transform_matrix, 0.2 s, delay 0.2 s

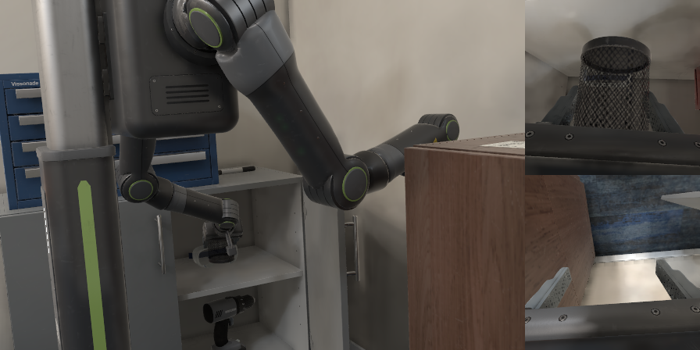R 579 -108 687, 2 0 -100, 0 100 0, 110. L 358 627 544, 16 79 -59, -98 20 0, 80. Camera -227 -1019 989, 41 90 -14, 91 -42 -6
right matrix: -1.000 -0.001 0.022 0.579 -0.001 1.000 0.000 -0.108 -0.022 0.000 -1.000 0.687; gripper: 0.110
left matrix: -0.119 -0.980 0.161 0.358 -0.576 0.201 0.792 0.627 -0.809 0.001 -0.588 0.544; gripper: 0.080

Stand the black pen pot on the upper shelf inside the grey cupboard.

left matrix: -0.132 -0.975 0.179 0.332 -0.574 0.222 0.788 0.680 -0.808 0.002 -0.589 0.483; gripper: 0.076
